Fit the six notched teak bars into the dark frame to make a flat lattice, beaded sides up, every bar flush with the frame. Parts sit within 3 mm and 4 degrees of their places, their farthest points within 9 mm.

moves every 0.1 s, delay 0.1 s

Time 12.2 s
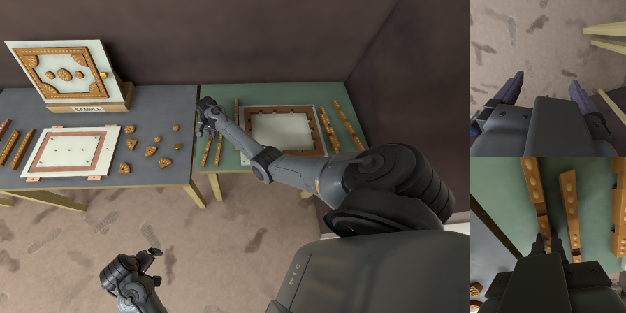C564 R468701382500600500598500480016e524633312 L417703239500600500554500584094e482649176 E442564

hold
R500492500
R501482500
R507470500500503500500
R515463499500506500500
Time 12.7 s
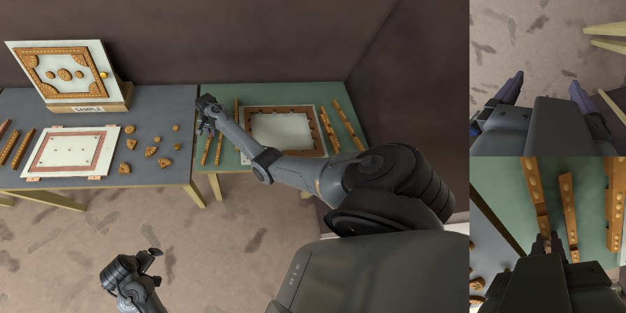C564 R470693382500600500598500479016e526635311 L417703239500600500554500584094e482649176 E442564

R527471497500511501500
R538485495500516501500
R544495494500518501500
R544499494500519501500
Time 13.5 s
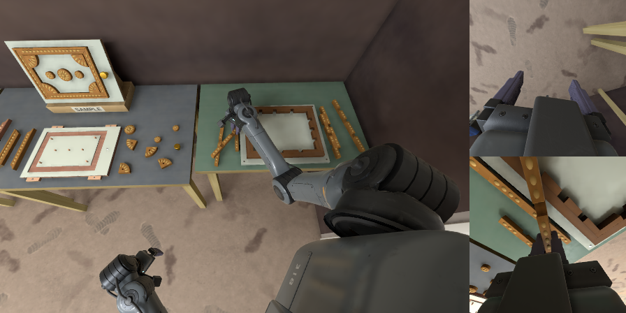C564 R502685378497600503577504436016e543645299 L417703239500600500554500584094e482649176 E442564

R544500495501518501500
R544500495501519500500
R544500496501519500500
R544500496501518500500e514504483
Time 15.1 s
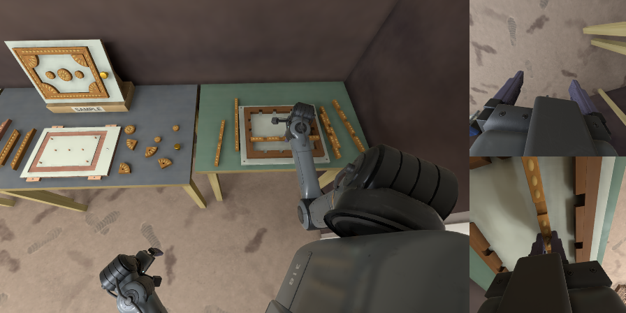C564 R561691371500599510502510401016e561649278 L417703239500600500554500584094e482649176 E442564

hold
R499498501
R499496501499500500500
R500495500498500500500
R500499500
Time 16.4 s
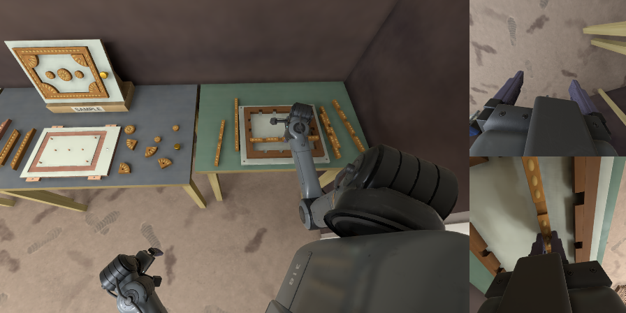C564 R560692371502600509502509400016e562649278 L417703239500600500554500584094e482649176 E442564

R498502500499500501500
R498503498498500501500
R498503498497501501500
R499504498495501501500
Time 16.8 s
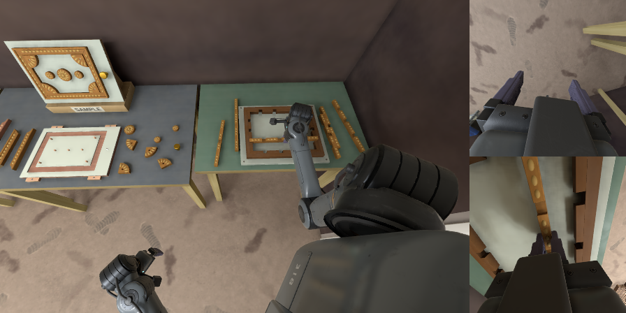C564 R560692371501600507502507400016e562649278 L417703239500600500554500584094e482649176 E442564

R499506498493501501500
R499506498494501501500
R499506498496500501500
R499506499
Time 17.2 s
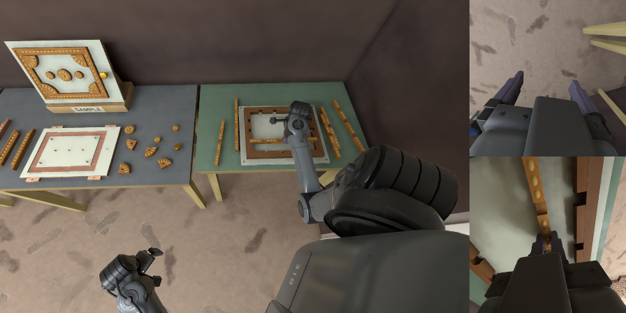C564 R560694371500600499502499400016e562649282 L417703239500600500554500584094e482649176 E442564

R499506499499500500519
R500504499
R500503500
hold
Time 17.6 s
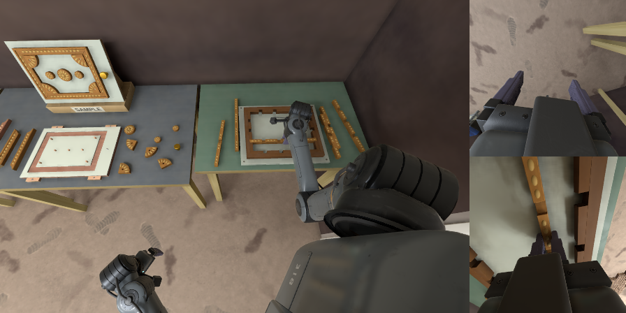C564 R560696371499600498502498400024e560649283 L417703239500600500554500584094e482649176 E442564

hold
hold
hold
R500491500
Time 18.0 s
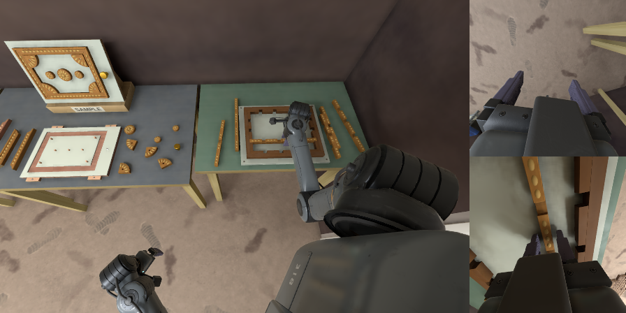C564 R560696371500600498502498400035e561649283 L417703239500600500554500584094e482649176 E442564

R502482500500501500500
R511475503500505500500
R521474506500510500500
R531482509500514500500
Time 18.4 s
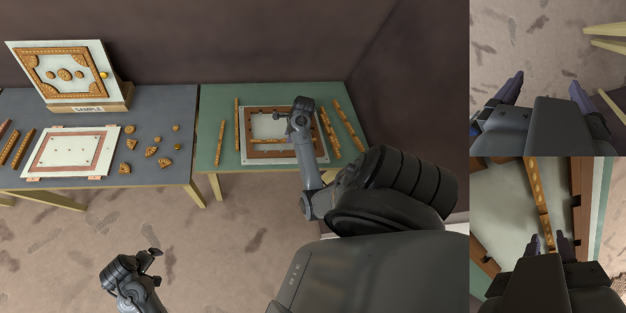C564 R563688372500600498497498400035e564648285 L417703239500600500554500584094e482649176 E442564

R538492511500517500500
R540498511500519500500
R540500511500519500500
R540500511500519500500
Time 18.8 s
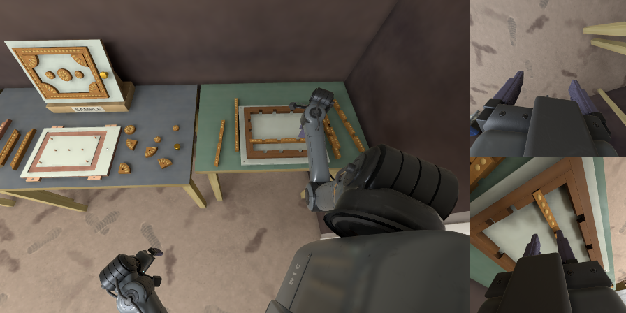C564 R580685377499600498471498404035e568647290 L417703239500600500554500584094e482649176 E442564

R540500511500519499500
R540500512501518499500
R540500512501518500500
R540500511500519500500
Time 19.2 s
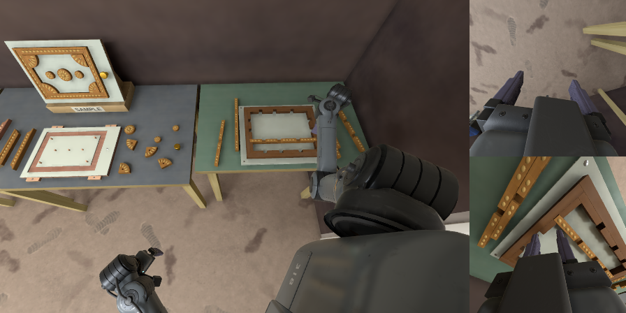C564 R600685382499600499442498419035e573643300 L417703239500600500554500584094e482649176 E442564

R540499511500519499500
R540499511500519499500
R540500511500519499500
R540500511501518499500
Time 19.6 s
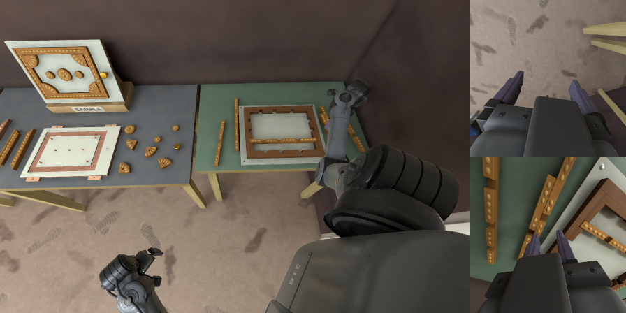C564 R615685386499600499423498436035e577639307 L417703239500600500554500584094e482649176 E442564

R540500511501518499500
R540500511500519499500
R540501512500519499500
R539506511500518499500
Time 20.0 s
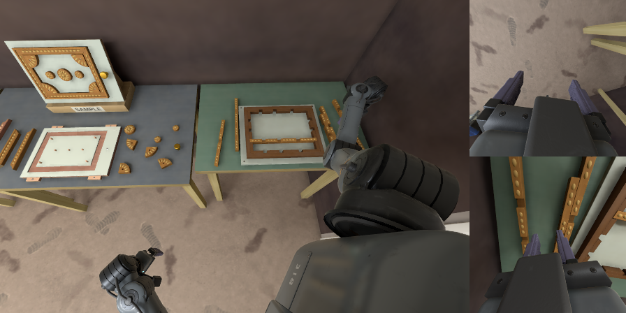C564 R633685391499600499408499461035e583631318 L417703239500600500554500584094e482649176 E442564

R535512509500516499500
R522517506500510499500
R510517503501504499500
R503511501
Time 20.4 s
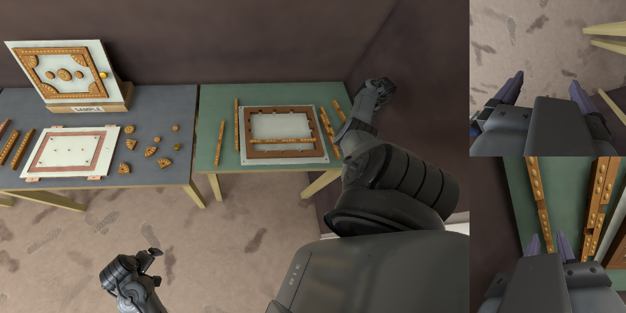C564 R645691395500600499402499480035e589619329 L417703239500600500554500584094e482649176 E442564

R500504500500500500500
hold
hold
R500508500
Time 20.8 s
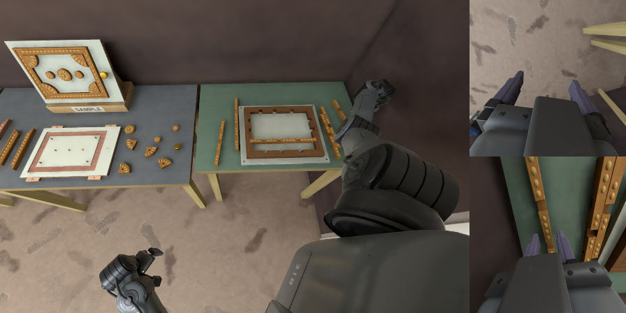C564 R646692395500600500402500480035e590618330 L417703239500600500554500584094e482649176 E442564

R500516500
R500517500
R500515500501500499465
R501511500e502500499
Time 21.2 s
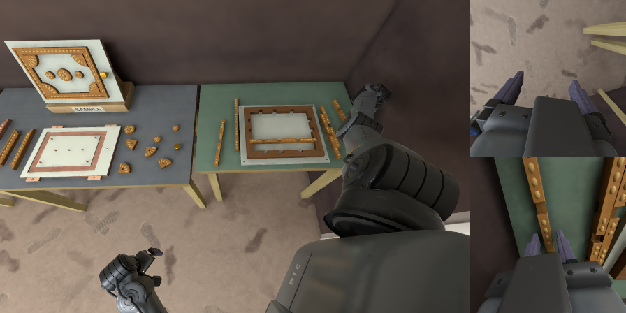C564 R646698395500600500402500480035e591616332 L417703239500600500554500584094e482649176 E442564

R500507500500500500500e503498500
R501502501e502498501
Re501500500
hold
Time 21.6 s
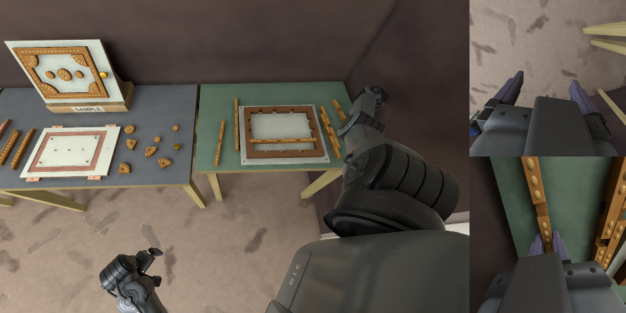C564 R646701395500600500402500480017e591615332 L417703239500600500554500584094e482649176 E442564

hold
hold
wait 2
R500492499
R499482500
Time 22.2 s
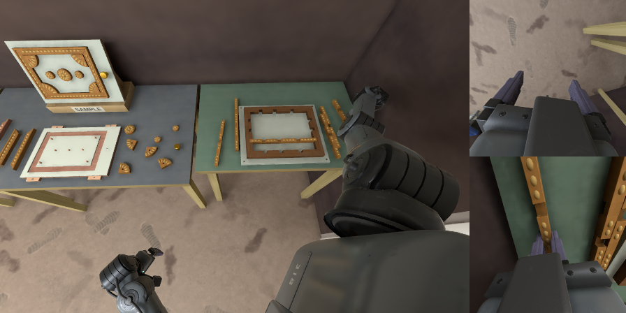C564 R646701395500600500402500480016e591615331 L417703239500600500554500584094e482649176 E442564

R494469501500497500500
R486462501500493500500
R473471502500488499500
R464485503499484499500
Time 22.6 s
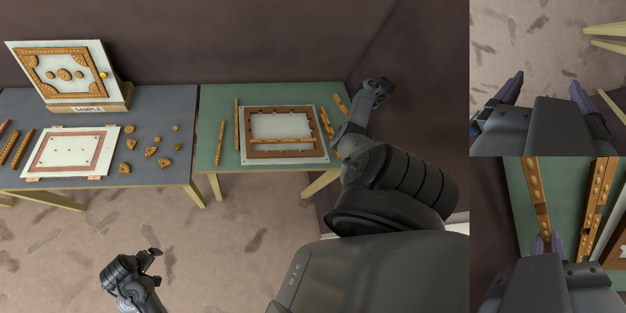C564 R642687395501600501404501473016e587622328 L417703239500600500554500584094e482649176 E442564

R459495503499481499500
R459499503500480499500
R459501503501481499500
R459500503501481500500
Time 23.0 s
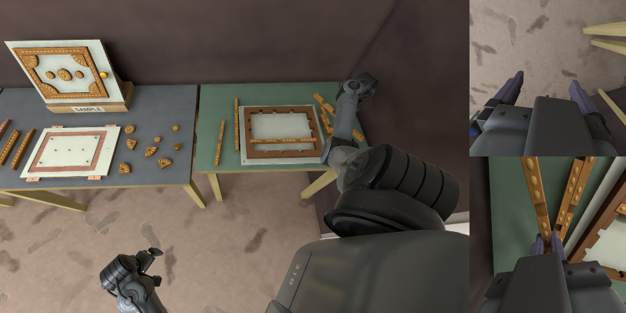C564 R622685397503600502417504444016e579632319 L417703239500600500554500584094e482649176 E442564

R459500503501481500500
R459500503501481499500
R460500503501481499500
R460500504501481499500
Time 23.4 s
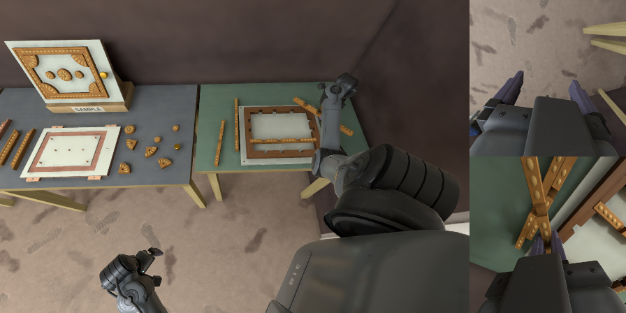C564 R606685398504600504435506425016e574637314 L417703239500600500554500584094e482649176 E442564

R459500504501481499500
R459500504501481500500
R460500503501481500500
R460500503501482500500
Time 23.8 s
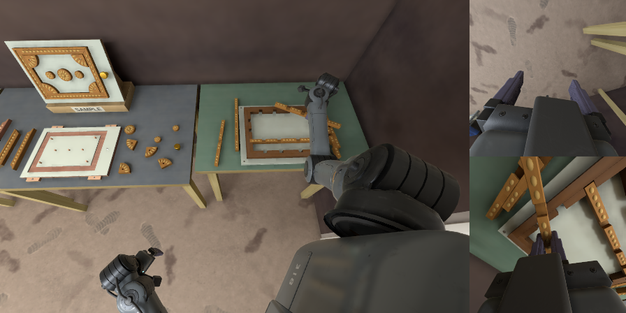C564 R586685400504600507463508408016e567640310 L417703239500600500554500584094e482649176 E442564

R459500504501481500500
R459500504501481500500
R460504503501482500500
R464508503502483500500
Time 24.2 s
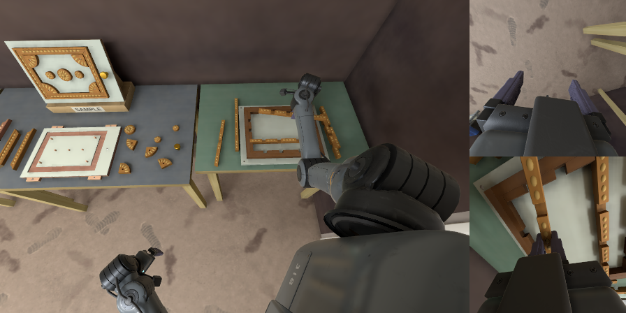C564 R568686401502600509491509401016e561642308 L417703239500600500554500584094e482649176 E442564

R475513502501489500500
R487515501500494500500
R496509501
hold
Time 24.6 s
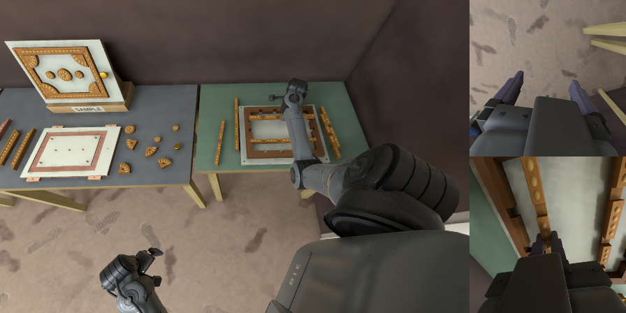C564 R560691402501599510502510401016e557642308 L417703239500600500554500584094e482649176 E442564

R500500500
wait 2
R501502500
R501505500499500500500
R500505499
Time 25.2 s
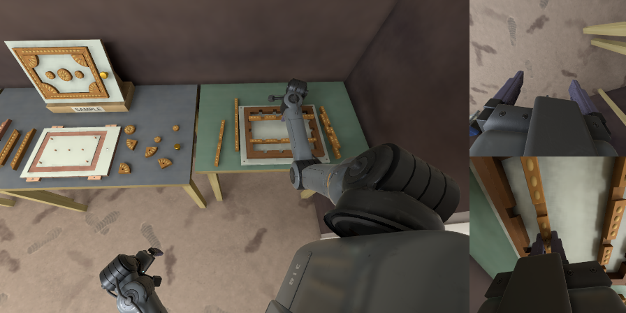C564 R560691402501599510502510401016e557642308 L417703239500600500554500584094e482649176 E442564

R500503500
R500502499500499498500
R500502498
R498503497
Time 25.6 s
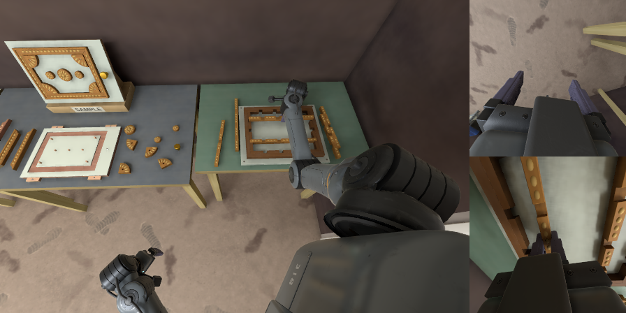C564 R560692402500600509503509400016e556642308 L417703239500600500554500584094e482649176 E442564

R497502499
R497502500
R498502500499499501500
R499503499498500502500
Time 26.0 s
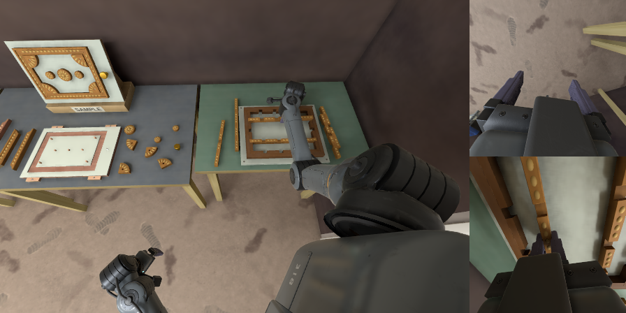C564 R560693402502600509503509400016e557642307 L417703239500600500554500584094e482649176 E442564

R499503498497501501500
R499504498495501501500
R499505498494500501500
R499505498495500501500
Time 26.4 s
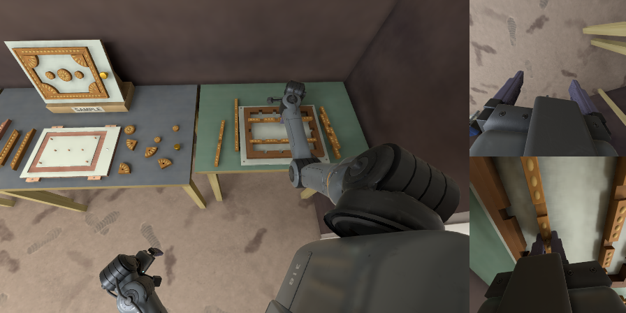C564 R560695401500600504502504400016e556641310 L417703239500600500554500584094e482649176 E442564

R499506498496500500500
R500506499497500500500
R500506499
R500505499499500500519
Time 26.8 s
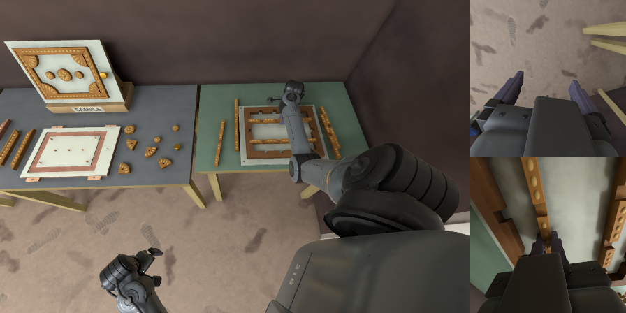C564 R560697401500600499502499400016e556640312 L417703239500600500554500584094e482649176 E442564

R500502500
R501501500
hold
hold
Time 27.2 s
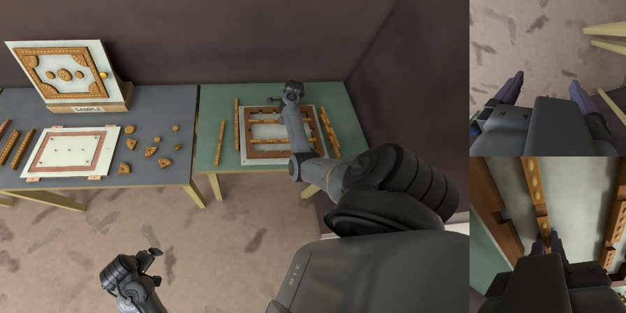C564 R560698402500600498502498400016e556640313 L417703239500600500554500584094e482649176 E442564

hold
hold
hold
hold
R500492500
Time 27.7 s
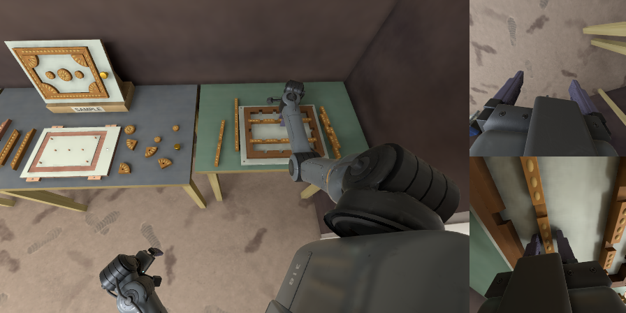C564 R560698401500600498502498400035e556640313 L417703239500600500554500584094e482649176 E442564

R501482499
R506472496500496499500
R512469491500491498489
R519479486500486497500
